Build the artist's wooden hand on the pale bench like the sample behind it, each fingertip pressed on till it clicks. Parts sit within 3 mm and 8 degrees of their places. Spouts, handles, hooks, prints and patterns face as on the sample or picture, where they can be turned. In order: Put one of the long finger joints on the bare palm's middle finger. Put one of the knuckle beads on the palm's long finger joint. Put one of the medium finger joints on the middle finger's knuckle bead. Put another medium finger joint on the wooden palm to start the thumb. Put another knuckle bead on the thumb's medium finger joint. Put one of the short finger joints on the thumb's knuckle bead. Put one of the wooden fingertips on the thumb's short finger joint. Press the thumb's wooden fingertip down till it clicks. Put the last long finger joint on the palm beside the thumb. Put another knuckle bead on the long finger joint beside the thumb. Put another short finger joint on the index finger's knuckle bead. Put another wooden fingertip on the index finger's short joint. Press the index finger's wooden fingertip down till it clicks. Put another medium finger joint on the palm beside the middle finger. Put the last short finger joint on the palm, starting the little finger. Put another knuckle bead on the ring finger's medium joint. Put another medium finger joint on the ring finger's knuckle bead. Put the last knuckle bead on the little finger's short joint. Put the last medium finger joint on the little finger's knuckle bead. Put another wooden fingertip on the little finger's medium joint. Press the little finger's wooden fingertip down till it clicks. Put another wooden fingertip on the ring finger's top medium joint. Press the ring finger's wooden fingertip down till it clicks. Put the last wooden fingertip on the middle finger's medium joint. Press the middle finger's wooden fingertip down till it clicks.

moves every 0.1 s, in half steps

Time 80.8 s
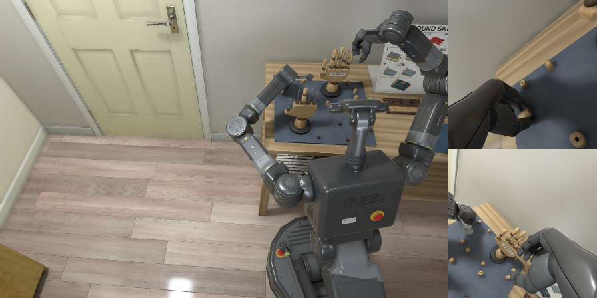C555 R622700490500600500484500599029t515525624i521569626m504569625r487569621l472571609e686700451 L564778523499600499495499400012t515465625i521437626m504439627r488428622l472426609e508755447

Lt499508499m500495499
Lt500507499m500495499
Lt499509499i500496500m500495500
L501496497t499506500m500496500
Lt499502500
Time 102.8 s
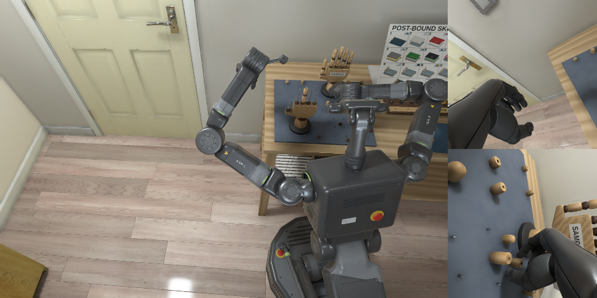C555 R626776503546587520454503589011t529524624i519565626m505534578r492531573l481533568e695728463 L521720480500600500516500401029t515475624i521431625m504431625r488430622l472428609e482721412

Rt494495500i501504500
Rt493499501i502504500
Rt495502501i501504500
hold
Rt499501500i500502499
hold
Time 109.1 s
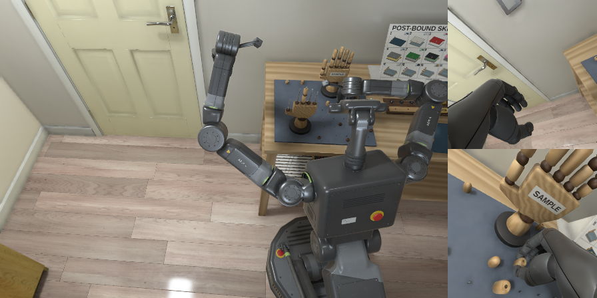C555 R626776503500600500533500594009t515537625i521561627m504560628r487569622l472571609e696730463 L498704482500600500516500401029t515475624i521431625m504431625r488430622l472428609e484715412

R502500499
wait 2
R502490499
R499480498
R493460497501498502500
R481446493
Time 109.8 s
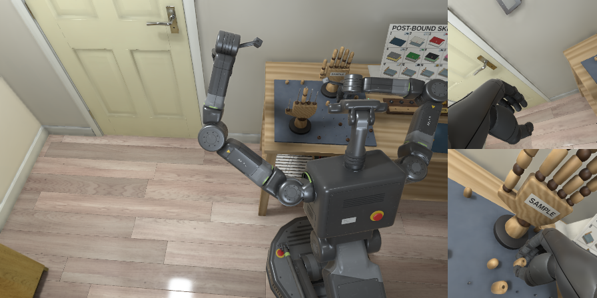C555 R625771503500600500532500595009t515536625i521561627m504560628r487569622l472571609e695729463 L498704482500600500516500401029t515475624i521431625m504431625r488430622l472428609e484715412

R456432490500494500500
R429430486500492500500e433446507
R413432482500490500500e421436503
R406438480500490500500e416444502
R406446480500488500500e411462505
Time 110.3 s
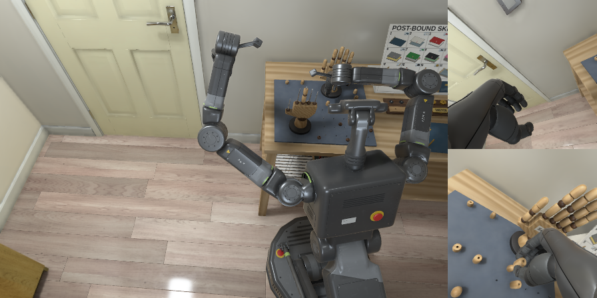C555 R605755499500600499525500597009t515536625i521561627m504560628r487569622l472571609e679716464 L498704482500600500516500401029t515475624i521431625m504431625r488430622l472428609e484715412

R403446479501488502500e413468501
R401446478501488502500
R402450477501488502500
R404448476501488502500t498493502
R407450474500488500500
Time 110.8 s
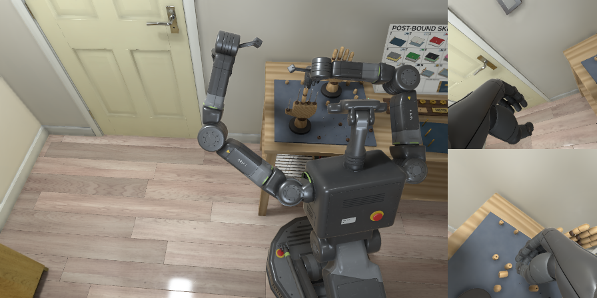C555 R582744495500600500516500599000t515543623i520556626m504555626r487569622l472571609e656708463 L498704482500600500516500401029t515475624i521431625m504431625r488430622l472428609e484715412

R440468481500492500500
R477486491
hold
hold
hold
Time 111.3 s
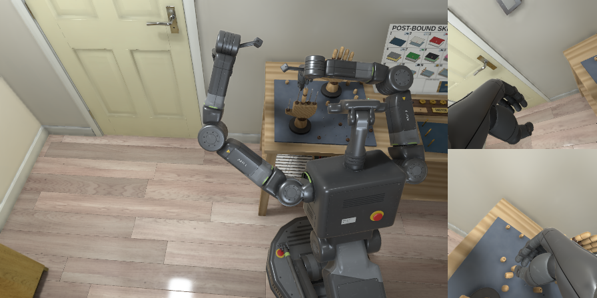C555 R574740492500600500512500599003t513537624i520555626m504555626r487569622l472571609e649706461 L499704482500600500515500401029t515475624i521431625m504431625r488430622l472428609e484715412

hold
R501496497t502498500i501504499m500504499r500491500l500492501
R503494498t502492500i501509499m500510499r500496500l500496500
R516488499t501488500i500513500m500513500r500502500l501502500
R532484501500498500500i500510500
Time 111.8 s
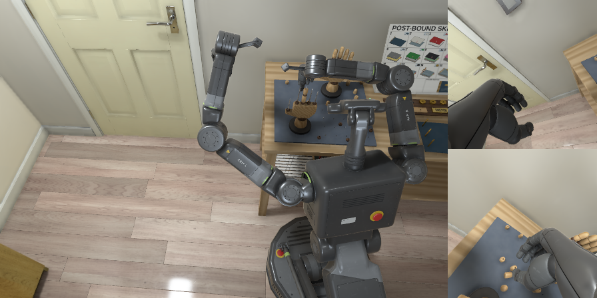C555 R575738492500600500512500599023t515528625i521566625m504566625r487567622l473569609e650706461 L498704482500600500516500401029t515475624i521431625m504431625r488430622l472428609e484715412

R561484506500496500500t500495500
R586490509500494500500l500501500
R606496510500494500500
R611502510500492500500
R612506511500492500500
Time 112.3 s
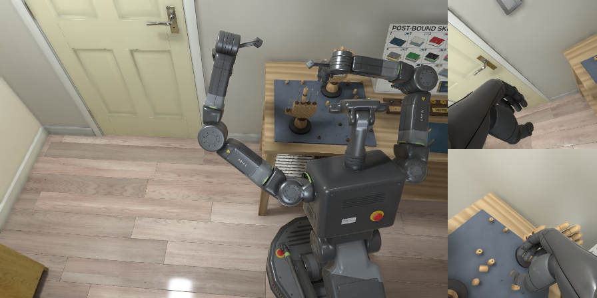C555 R596737495500600500507500600029t515525624i521569625m504568625r487569622l473571609e671708462 L499704482500600500515500401029t515475624i521431625m504431625r488430622l472428609e484715412

R613508513500492500500
R614510515500492500500
R611510517500490500500
R609512522499490498500
R608518528499488498500e590542466
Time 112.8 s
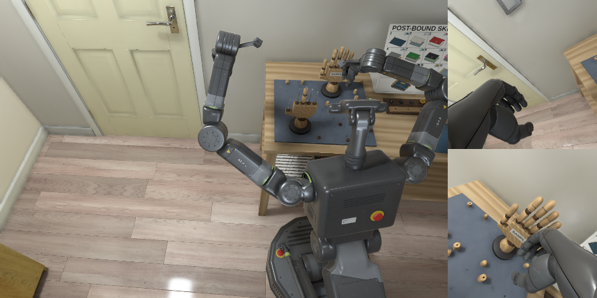C555 R627741500500600500498500600029t515525624i521569625m504568625r487569622l473571609e698718457 L498704482500600500516500401029t515475624i521431625m504431625r488430622l472428609e484715412

R603524538500484500500
R592532548500482500500
R574542564500478500500
R552550574500474500500 L502498499
R527560583500470500500
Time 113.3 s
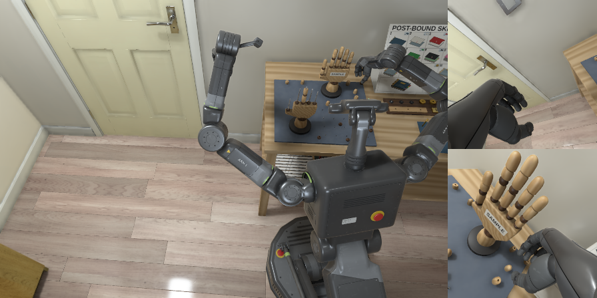C555 R646752515500600499479501598029t515525624i521569625m504568625r487569622l473571609e713730451 L499704482500600500516500401029t515475624i521431625m504431625r488430622l472428609e484715412

R506564584502468499500
R491566579503468501500
R485564569503472501500
R484554549501482502500
R488538526500490500500
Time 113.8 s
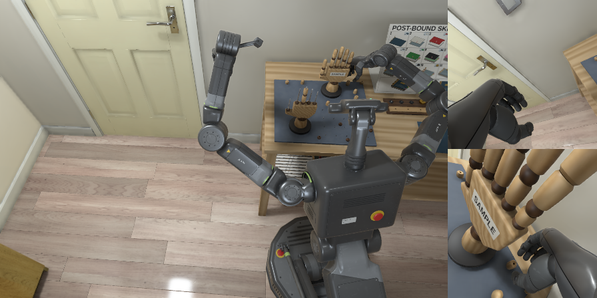C555 R644768533500600499458501591029t515525624i521569625m504568625r487569622l473571609e709739457 L499704482500600500516500401029t515475624i521431625m504431625r488430622l472428609e484715412

R494518509
hold
R499498498503500501500
hold
hold
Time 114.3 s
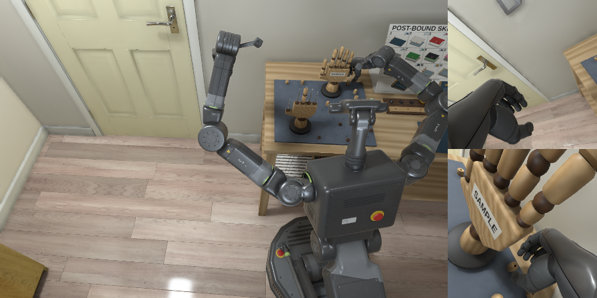C555 R644770534500600500456500590029t515525624i521569625m504568625r487569622l473571609e709740457 L499704482500600500516500401029t515475624i521431625m504431625r488430622l472428609e484715412

R501510497e500498500
R501524497
R501532497
R500532500
R500518500
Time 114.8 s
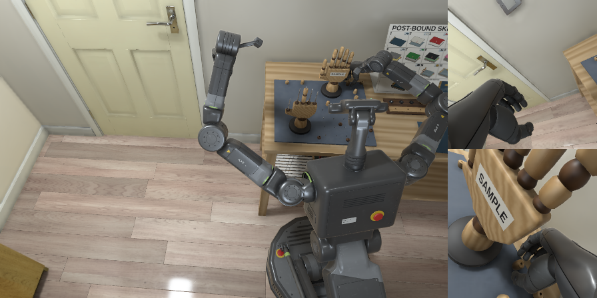C555 R644776534500600500456500590029t515525624i521569625m504568625r487569622l473571609e710742457 L499704482500600500516500401029t515475624i521431625m504431625r488430622l472428609e484715412

R501506497
hold
hold
Rt501509500i500496500m499496500
Rt501508501i501496501m499496501
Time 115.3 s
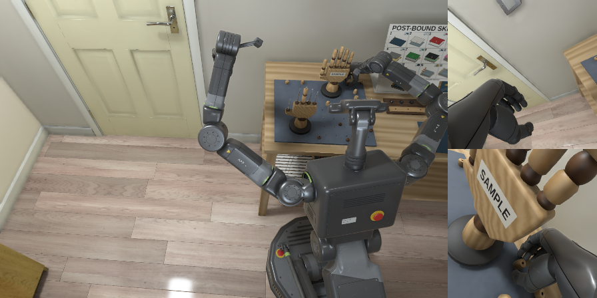C555 R644777534500600500457500590023t515529625i521567625m504566626r487569622l473571609e710742457 L499704482500600500516500401029t515475624i521431625m504431625r488430622l472428609e484715412

Rt501508500i501496500
Rt501506499i500496500m500496500
Rt500504499i500496500m500496500
Rt500502500i500496500m500496500
Rt500502500i500496500m500495500
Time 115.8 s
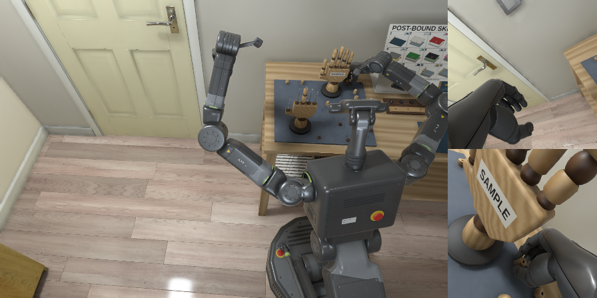C555 R644777534500600500457500590012t516535625i522562626m503562626r487569622l473571609e710742457 L499704482500600500516500401029t515475624i521431625m504431625r488430622l472428609e484715412

Rt500505499m501495500
Rt500507498i499496500m501495499
Rt499509498m501494499
Rt499509497m501495498
Ri499496499
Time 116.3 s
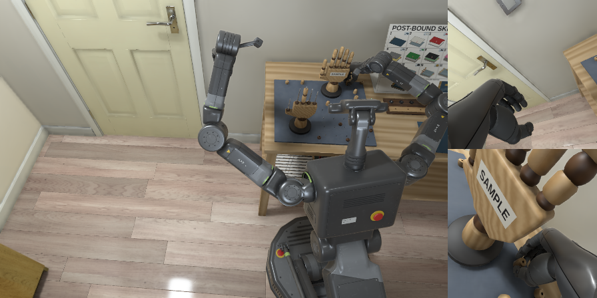C555 R644776534500600500457500590009t516536625i521561627m504559628r487569622l473571609e710742457 L499704482500600500516500401029t515475624i521431625m504431625r488430622l472428609e484715412

Rt498508497i499495499
hold
hold
hold
hold
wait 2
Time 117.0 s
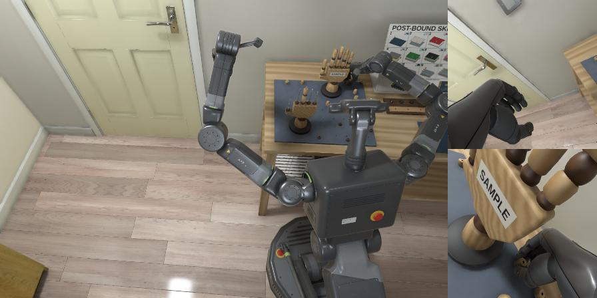C555 R644776534500600500457500590010t514535624i521560627m504560627r487569622l473571609e710742457 L499704482500600500516500401029t515475624i521431625m504431625r488430622l472428609e484715412

R502490499
R502478499
R499458498
R499438498
R499412498
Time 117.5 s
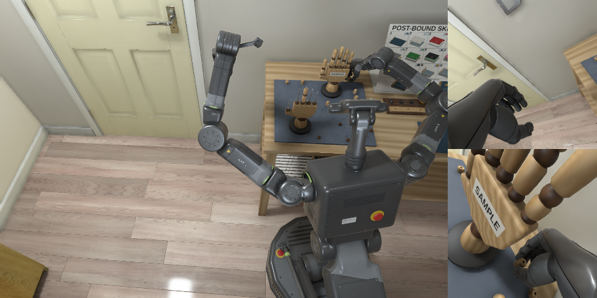C555 R644770534500600500457500590010t514535624i521560627m505560627r487569622l473571609e709739457 L499704482500600500516500401029t515475624i521431625m504431625r488430622l472428609e484715412

R498394497
R495386496
R492386495500502500500
R490384495e458440508
R488386493500504500500
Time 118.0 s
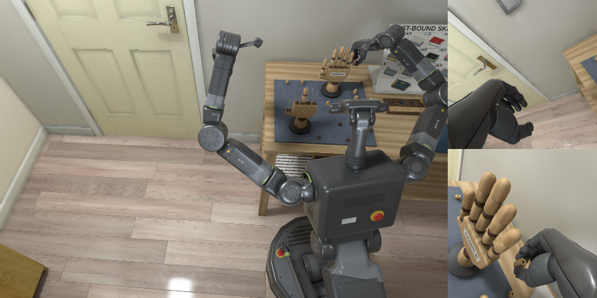C555 R642742533500600500457500590010t514535624i521560627m505560627r487569622l473571609e701727459 L499704482500600500516500401029t515475624i521431625m504431625r488430622l472428609e484715412

R482384490500506500500
R475392487499506498500
R460394485500508500500
R447402477500510500500
R433416467502512499500
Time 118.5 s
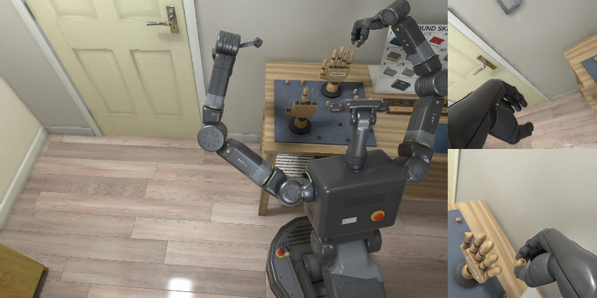C555 R634715530500600499463500593010t514535624i521560627m505560627r487569622l473571609e685711460 L499704482500600500516500401029t515475624i521431625m504431625r488430622l472428609e484715411

R421434458502512499500
R411454455500510500500
R405468452500510500500
R403480448500508500500
R402490447500508500500
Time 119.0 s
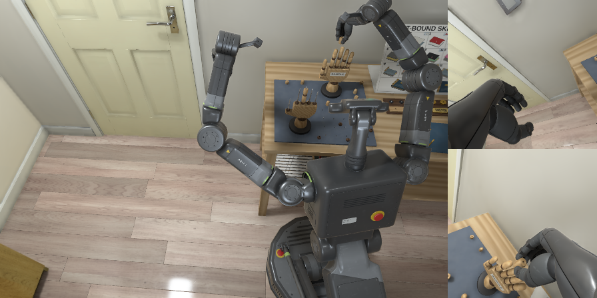C555 R610703519500600500472500596010t514535624i521560627m505560627r487569622l473571609e669701457 L498704482500600500516500401029t515475624i521431625m504431625r488430622l472428609e484715411

R402498447500508500500
R401502445501508502500
R402508444501506502500e434486486
R406512446500506500500
R407518443500506500500
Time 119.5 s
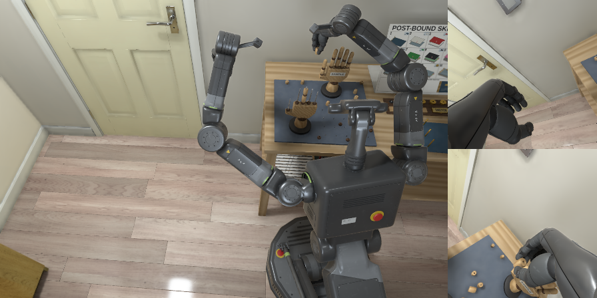C555 R584705506500600500478500598010t514535624i521560627m505560627r487569622l473571609e652697454 L498704482500600500516500401029t515475624i521431625m504431625r488430622l472428609e484715412

R411520439501508502500
R418530431501508502500
R426538429500506500500
R441546424500506500500e471490481
R457556418498506501500e486488483
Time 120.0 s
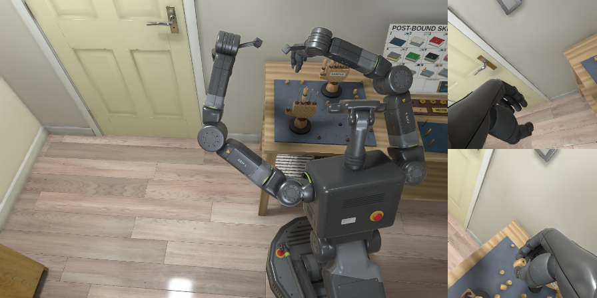C555 R563714489500600500484500599010t514535624i521560627m505560627r487569622l473571609e640695450 L498704482500600500516500401029t515475624i521431625m504431625r488430622l472428609e484715412

R476562418498506501500e497492492
R488564427498504501500
R497554447
R501540468500502500500
R503522486
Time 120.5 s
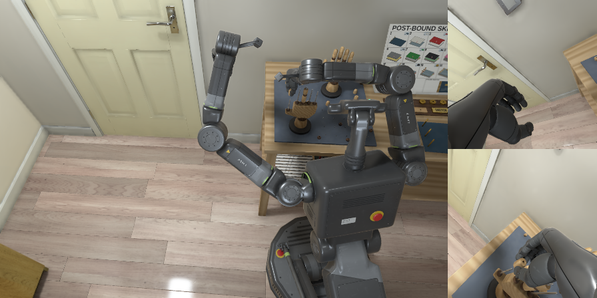C555 R559729473500600500488500599010t514535624i521560627m505560627r487569622l473571609e641695450 L499704482500600500516500401029t515475624i521431625m504431625r488430622l472428609e484715412

hold
hold
hold
hold
R503502498506500501500
R504506495510500501500
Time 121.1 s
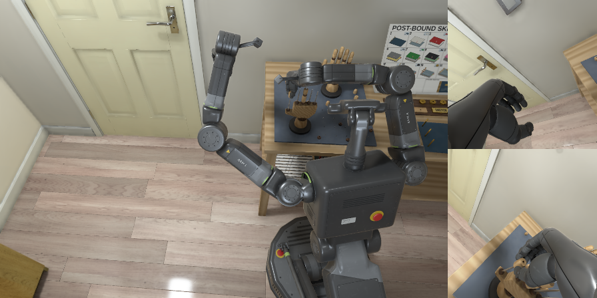C555 R560730473500600501488499599010t514535624i521560627m505560627r487569622l473571609e642695450 L498704482500600500516500401029t515475624i521431625m504431625r488430622l472428609e484715412

R504508495508500502500
R503508498
R503510501
R502510499
hold
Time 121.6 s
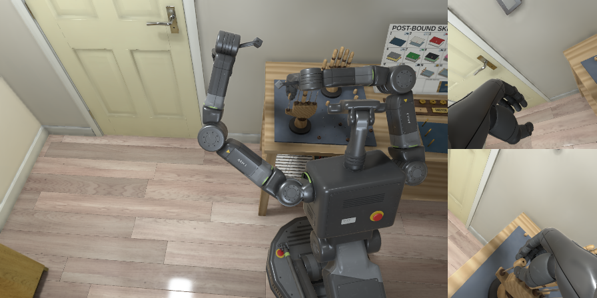C555 R560733473499600505488495599010t514535624i521560627m505560627r487569622l473571609e642695450 L498704482500600500516500401029t515475624i521431625m504431625r488430622l472428609e484715412

hold
hold
R503498498
R503500498
R503512498
R503524498
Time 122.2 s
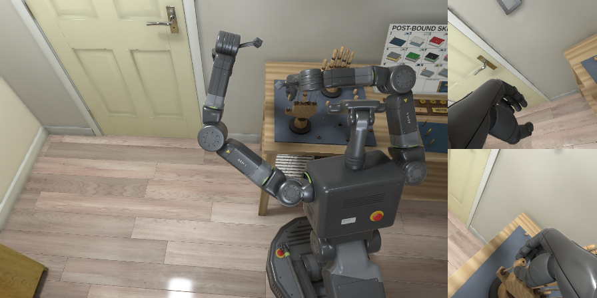C555 R560734472499600505488495599010t514535624i521560627m505560627r487569622l473571609e643695451 L498704482500600500516500401029t515475624i521431625m504431625r488430622l472428609e484715412

R503532498
R503530498
R502520499
hold
hold
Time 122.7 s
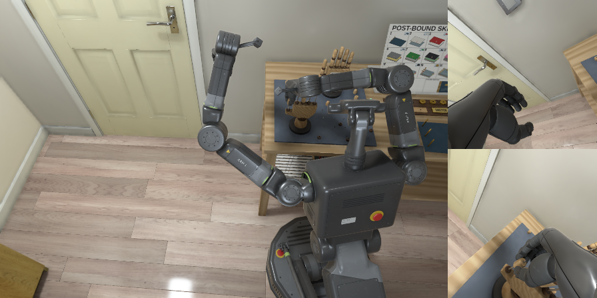C555 R560741473499600505488495599010t514535624i521560627m505560627r487569622l473571609e643697453 L498704482500600500516500401029t515475624i521431625m504431625r488430622l472428609e484715412

hold
Rt499501500i500498500m500497499
R503496498t500499500i500499500m500499500
R503488498i500501500m500501500r500501500l500501500
R503478498t500499500i500502500m500502500r500502500l500502500
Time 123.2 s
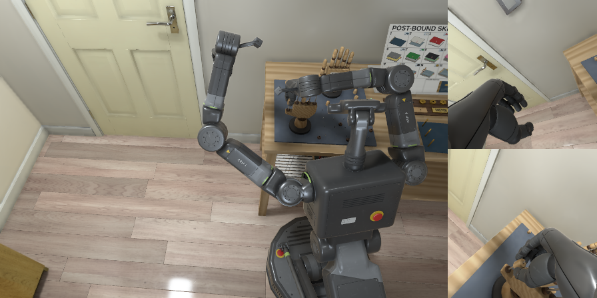C555 R560740473499600505488495599012t514533625i521560627m504560628r487569622l473571609e643697453 L498704482500600500516500401029t515475624i521431625m504431625r488430622l472428609e484715412

R503464498t500499500i500503500m500503500r500503500l500503500
R503452498t500498500i500503500m500503500r500504500l500504500
R508430497t501492500i500508499m500508499r500508500l500508500
R517414496500502500500m500508498r500508500l500508500
R538410497500506500500i500505499m500505499r500504500l500504500
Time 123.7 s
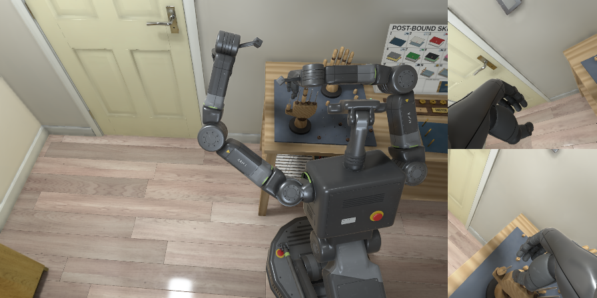C555 R561726472499600505489495599026t514527625i521568626m504568626r487578622l473580609e643693449 L498704482500600500516500401029t515475624i521431625m504431625r488430622l472428609e484715412

R560418497500510500500i500501499m500501499r500499500l500499500
R582438498500514500500r500496500l500497500
R598456497500518500500r500496500l500496500e568480487
R608476495499520498500r500496500l500496500
R613490494497520499500r500496500l500496500
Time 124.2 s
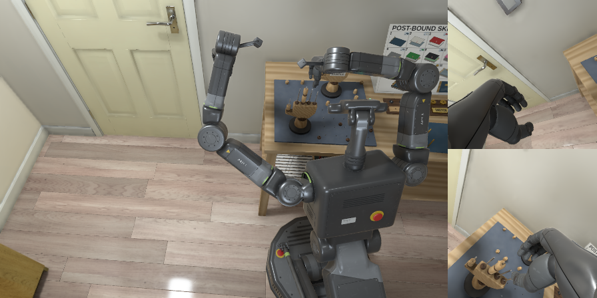C555 R582712472500600505502495600029t515525625i521569625m504569625r487575622l472577609e658688445 L499704482500600500516500401029t515475624i521431625m504431625r488430622l472428609e484715412

R613504494497522499500r500495500l500496500
R611514495497524499500l500496500
R609526492499526498500e583514492
R606534491500526500500e582516490
R601544490497528499500e577522494
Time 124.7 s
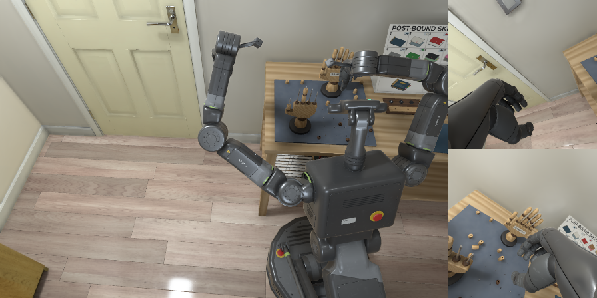C555 R609717470500600503523497597029t515525625i521569625m504569625r487570622l472572609e680690443 L498704482500600500516500401029t515475624i521431625m504431625r488430622l472428609e484715412

R597552488497530499500e571524495
R588564486497532499500e563528495
R583570485500534500500
R577578484499536498500
R572582482497538499500
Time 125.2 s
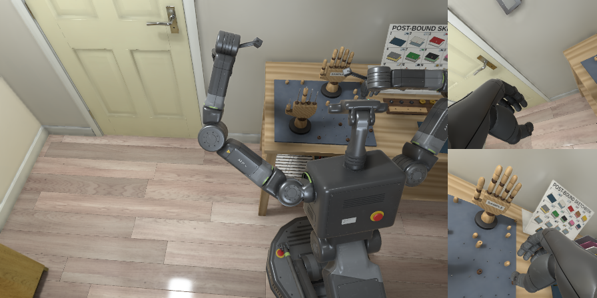C555 R632734467501600502549498587029t515525625i521569625m504569625r487570622l472572609e697698441 L498704482500600500516500401029t515475624i521431625m504431625r488430622l472428609e484715412

R563586483498538501500e536528501
R559588484498538501500e530528502
R555588486497538499500e526530507
R552590488497538499500e523534514
R547592489500536500500e520534516
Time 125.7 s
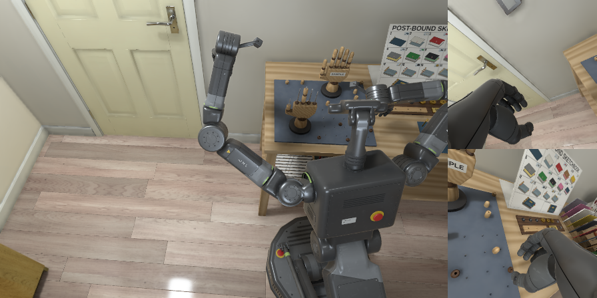C555 R647757463500600500576500565029t515525625i521569625m504569625r487570622l472572609e705706443 L499704482500600500516500401029t515475624i521431625m504431625r488430622l472428609e484715412

R540584488500530500500e515534516
R528566492500520500500e510528515
R517546494500512500500
R508522497500506500500
hold
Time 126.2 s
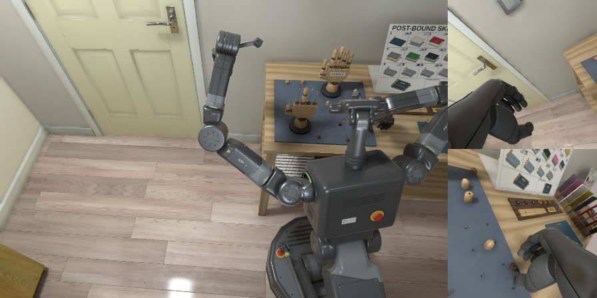C555 R653773462500600500586500552029t515525625i521569625m504569625r487570622l472572609e707712445 L499704482500600500516500401029t515475624i521431625m504431625r488430622l472428609e484715412

hold
hold
R499508498
R499516498
R501522497
R502520499
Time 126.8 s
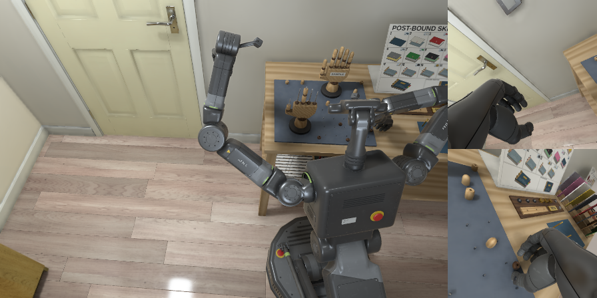C555 R653775462500600500586500551029t515525625i521569625m504569625r487570622l472572609e707713447 L499704482500600500516500401029t515475624i521431625m504431625r488430622l472428609e484715412

hold
hold
R501498497
hold
Rt501509499i500496500m500496500
